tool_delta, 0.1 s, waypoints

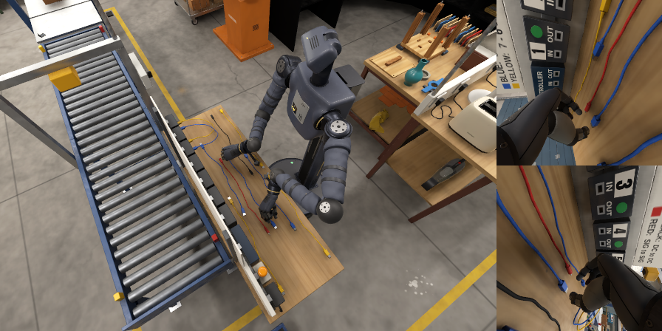R -143 1177 741, -36 74 56, -84 1 -54, 14, tips 15 26 124, 15 67 125, 6 43 74, -10 40 66, -21 39 59. L 91 1176 366, 36 74 -56, 84 0 54, 14, tips 15 -26 125, 15 -68 126, 6 -44 74, -10 -40 66, -21 -39 59. Base. Camera 1227, -2 87 49, 100 2 0

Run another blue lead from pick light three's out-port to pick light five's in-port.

R500500500500500500499t501501500i500500500m500500500r500500499l501500499 L500500500500500500499t500500500i499500500m500500500r500500500l500500499 B501500501
